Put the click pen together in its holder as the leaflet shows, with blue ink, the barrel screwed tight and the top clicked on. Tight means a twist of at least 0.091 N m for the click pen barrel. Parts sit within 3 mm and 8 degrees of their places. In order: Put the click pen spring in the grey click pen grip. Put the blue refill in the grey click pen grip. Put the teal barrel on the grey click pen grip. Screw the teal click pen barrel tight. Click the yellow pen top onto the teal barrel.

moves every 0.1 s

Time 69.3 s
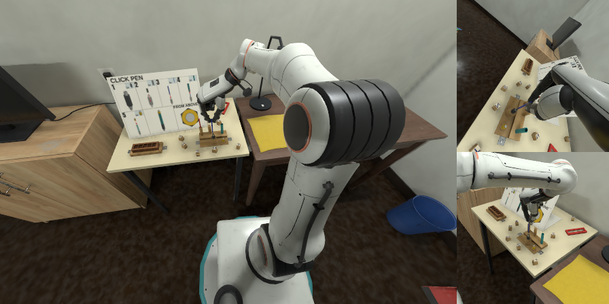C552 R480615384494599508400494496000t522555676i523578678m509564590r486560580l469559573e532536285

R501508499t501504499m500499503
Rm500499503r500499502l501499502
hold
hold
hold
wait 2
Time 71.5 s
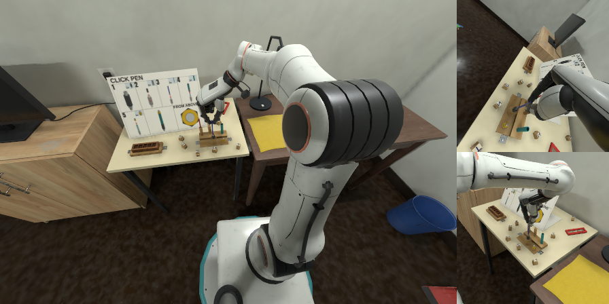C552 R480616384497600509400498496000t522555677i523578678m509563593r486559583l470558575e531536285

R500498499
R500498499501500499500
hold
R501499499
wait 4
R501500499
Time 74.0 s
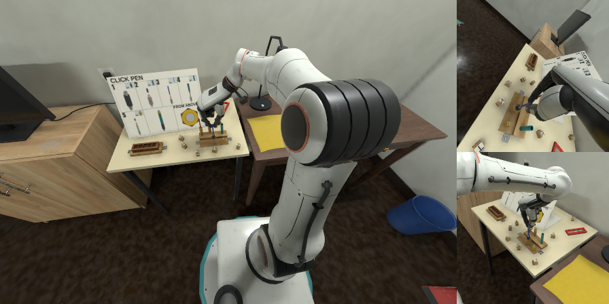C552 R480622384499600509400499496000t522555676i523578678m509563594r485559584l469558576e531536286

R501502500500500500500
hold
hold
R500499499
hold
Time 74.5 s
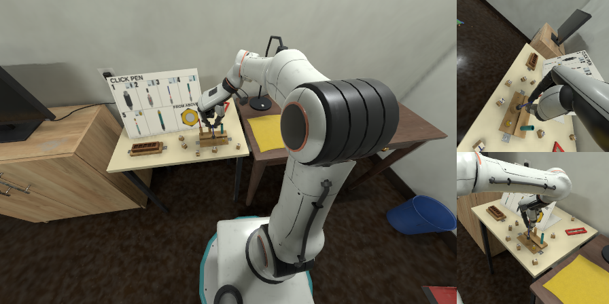C552 R480623384499600509400499496000t522555676i523578678m509563594r485559584l469558576e531536286

hold
Rt500504499i500496499
Rt500501500i500499500
Rt500499500i500501500
Rt500499500
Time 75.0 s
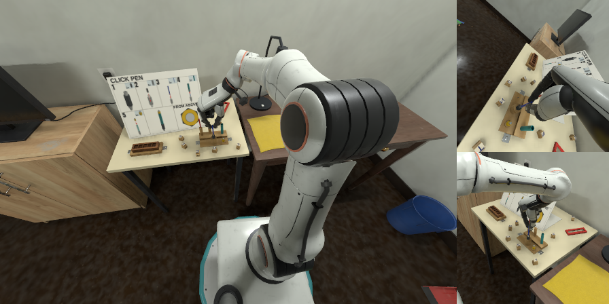C552 R480623384499600509400500496000t522554676i523579679m509563594r485559584l469558576e531536286

Rt500498500i500502500
Rt500497500i500503500
Rt500494500i499507500m500500502r500499502l500499501
Rm500500503r500500503l501498504
Rm499502505r500501505l501498504
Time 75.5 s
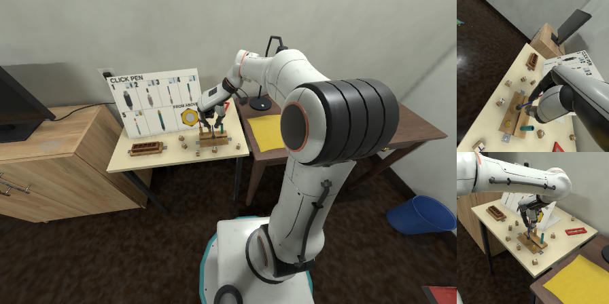C552 R480623384499600509400500496004t521548676i523584678m509563596r485559585l469557577e531536286

Rm499502505r500501505l502498504
R501498499t500499500m500500503r500500503l501499503
R501491499m500500503r500500503
R501482499m500500502r500499502l500500502
R501478500m500500503r500499502l500500502
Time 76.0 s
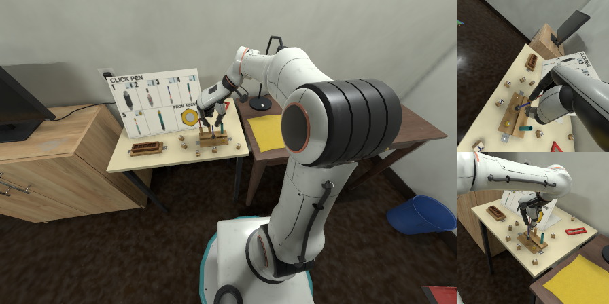C552 R480619384499600509400499496007t521547676i522586678m509564602r486559591l470555582e531536285

R500481499
R500488499m500499502r500499502l501501502
Rl501501501
Rm500499501
Rm500499501
Ri499501500
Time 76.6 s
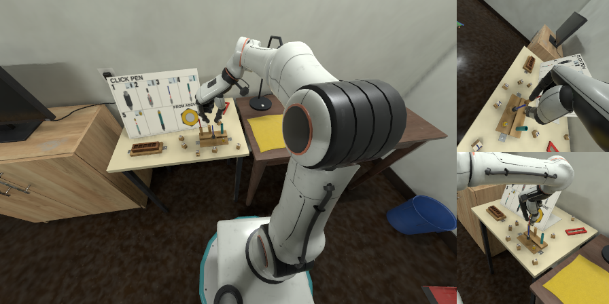C552 R480614384499600509400500496006t521547676i522586678m509562605r486558594l470556585e531536284

Rt500493502i499510502m499500506
Rt499475504i501526504m498502528
Rt500459503i505545502m498530559
Rt500448497i507544498m498577563
Ri509533495m502574540
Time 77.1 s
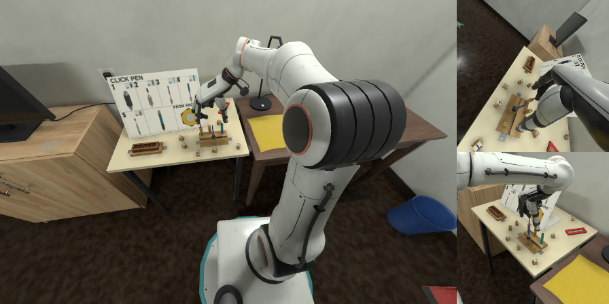C552 R480614384499600509400500496106t521497679i528636680m507613675r486558594l470556585e531536284

Rt500479495i507518496m502548511
Rm502522500
Ri502503499
hold
hold
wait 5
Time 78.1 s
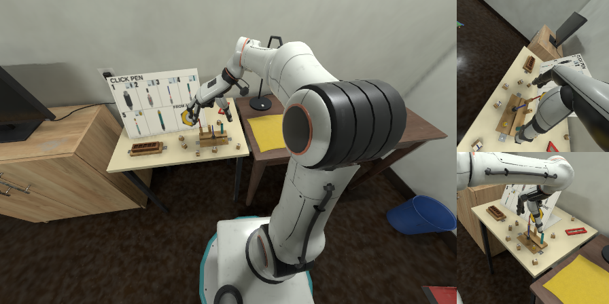C552 R480614384499600509400500496136t521485675i534647678m509649678r486558594l470556585e531536284

R503497502499501500500t500511502i500495501m500495500
R505495505499502500500t500516502i500489501m500489500
R506499506499502500500t500516501i500490500m500488500
R506506507499503500500t500511500m500488500
R507509508498503500500t500510500i500494499m500488500
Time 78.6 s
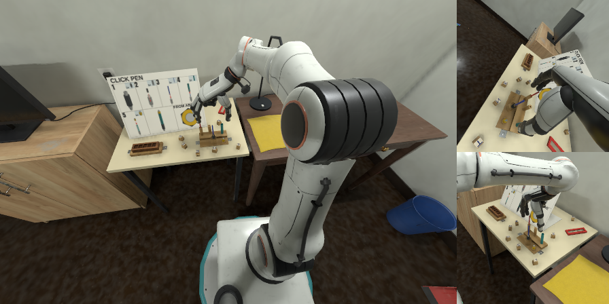C552 R483615387500600507400500500109t521504677i533635678m509634678r486558594l470556585e531536287

R507508507498503500500t500513500i500490500m500488500
R507507507499503500500t500513500i500489500m500488500
R507508508499503500500t500510500i500490500m500488500
R507508508499503500500t500508500i500490500m500488500
R507508507499503500500t500508500i500489500m500488500
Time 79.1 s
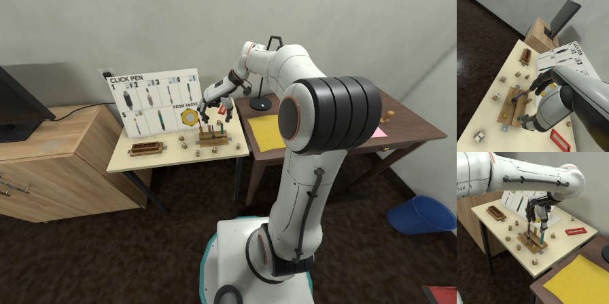C552 R486620391500600504400500505074t521521677i533618678m509614678r486558594l470556585e531538291

R508508507499503500500t500508500i500489500m500488500
R508508508499503500500t500509500i500488500m500488500
R507508508499504500500t500509500i500488500m500488500
R506508508499504500500t500509500i500487500m500488500
R506508507499503500500t500510500i500487500m500495500
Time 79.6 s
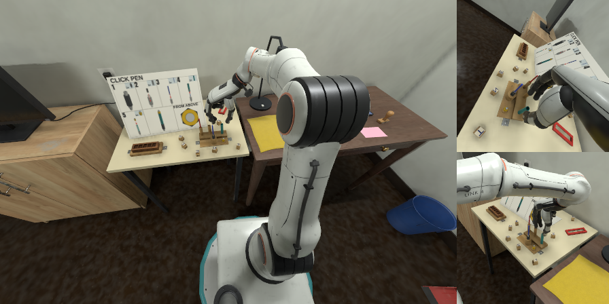C552 R490625396500600501401500512041t521534677i533598679m509595678r486558594l470556585e532540296

R506508506499502500500t500509500i500493500m500495500
R505510503t500504500i500496500
R503511501500501500500t500501499i500498499
R501511499t501505499i500496499m500496499r500500498l500500498
R500510499t500501500i500499500m500499500r500499500l501500500
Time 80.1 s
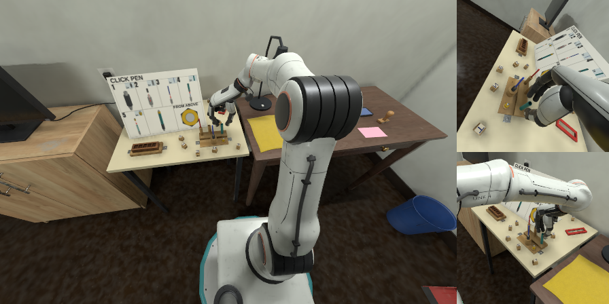C552 R491631397500600499401500514027t522542676i533590678m509591678r486558593l470556584e532541299

R500509499l500500501
R501508499l500500501
R501505499
hold
R500499499
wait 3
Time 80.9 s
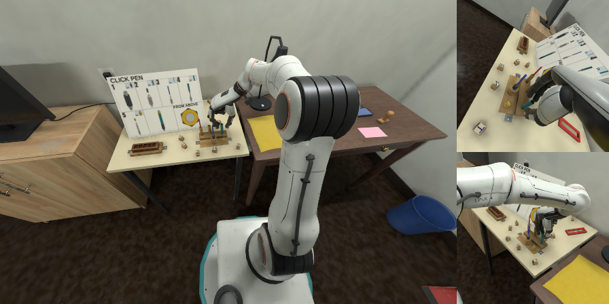C552 R491634397500600499401500514028t521541677i533591678m509591678r486557593l469555585e532541300

R502498499t500506500i500494500m500495500
hold
Rt500506500i500494500m500495500
Rt500505500i500494500m500495500
Rt500505500i500494500m500495500
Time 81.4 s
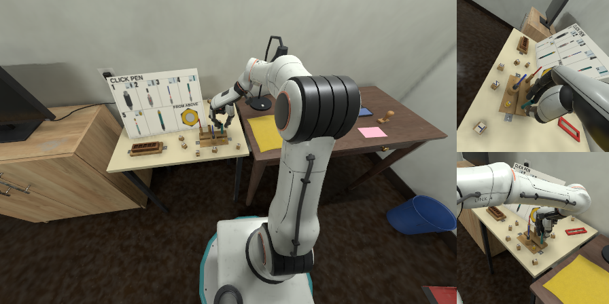C552 R492634397500600500401500514013t522549677i533583679m509584678r486557593l469555585e532541300

Rt500505500i500494500m500495500
Rt500505500i500493500m500495500
Rt500505500i500493500m500495500
Rt500500499i500497499m500494499
Rt500505498i499497498m500498498l501500499
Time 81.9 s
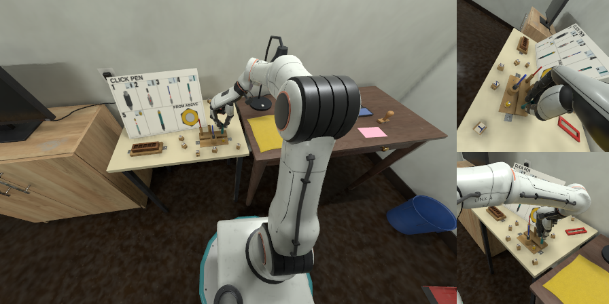C551 R492630401500600500401500514004t521551677i534575679m509578678r486557593l469555585e532538303

Rt501511496i499496497m500497497r500501497l501501497
R501498499t501514496r500500496l501501496
R501491499t501510497i499496499r500500496
R500483499r500500496l501501496
R498476496500499500500t500507498m500495498r500500496
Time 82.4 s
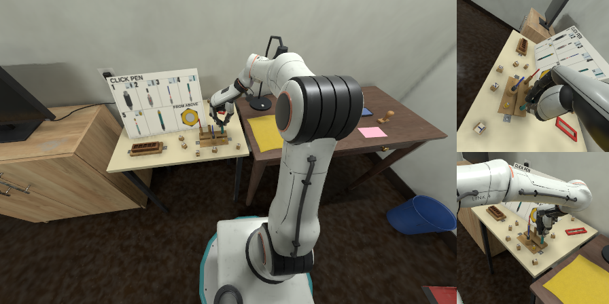C552 R491629397500600500401500514001t522555676i534575678m509579678r486557588l470557579e532541299

R496472492500498501500r500501496l501501497
R492465487500496502500r500501496l500501497
R489461484500495502500
R488458482500494502500t501510497i499495498m500494498r500501496l500501497
R488458482500494503500t501511497l500501497
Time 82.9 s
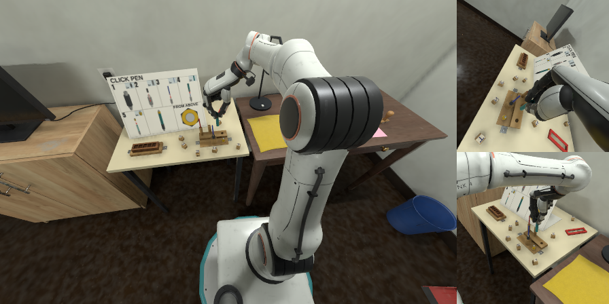C552 R486609390496600501400496505001t522555676i534575678m509579678r486558582l469559575e532538292

R488460481499493503500m499493497r499501497l500501497
R489467483499494503500r499502498
R492489488499496502500
R496508493r500502499
R499512497
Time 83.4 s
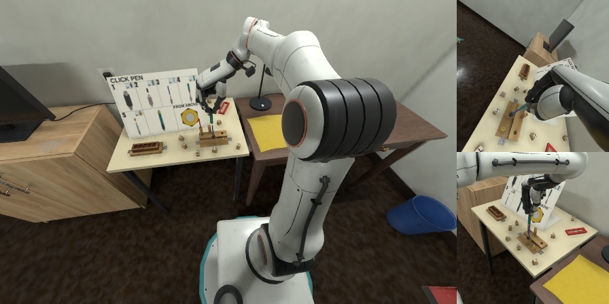C552 R481602384493600500400493498000t522556676i534574678m508579678r486560580l469559572e532537288

Rt500506498i499497499m500495498r500502499
hold
hold
R500500497501500499500t500507498
R500501496502500497500
